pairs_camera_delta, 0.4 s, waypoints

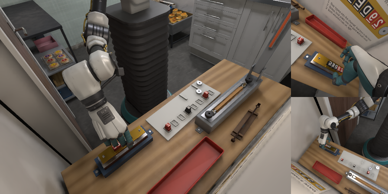R -77 129 509, 8 66 75, 62 55 -55, 38, tips 17 12 114, 16 85 117, 5 44 85, -10 40 66, -21 39 59. Base. Camera 551, -8 -68 -73

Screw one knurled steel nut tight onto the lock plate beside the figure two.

position x=+0 y=+0 z=+0 grip=+58 thumb thumb_x=-2 thumb_y=-22 thumb_z=+10 index index_x=+7 index_y=+19 index_z=+7 middle middle_x=+1 middle_y=+59 middle_z=+39 ring ring_x=+0 ring_y=+0 ring_z=+0 little little_x=+0 little_y=+0 little_z=+0 | base forward=+0 left=+0 turn_left=+0.0
